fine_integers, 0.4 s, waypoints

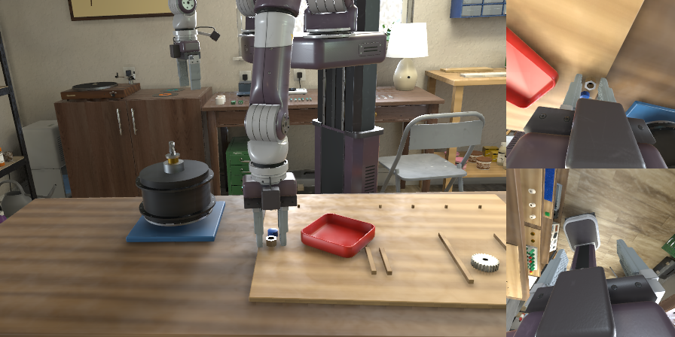R 317 -148 247, 0 0 -100, 0 -100 0, 94. L 380 449 23, 0 0 -100, 90 -43 0, 33. Base. Camera 726 1093 412, -41 -85 -32, -89 45 -4
31694,-14783,24740,31406,1,-32,9400,38016,44855,2294,-26526,-16808,63,3311,0,0,0

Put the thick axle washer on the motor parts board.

31690,-14790,24740,31416,1,-17,9400,39073,43217,9919,-28452,-13295,22,3311,0,3,0
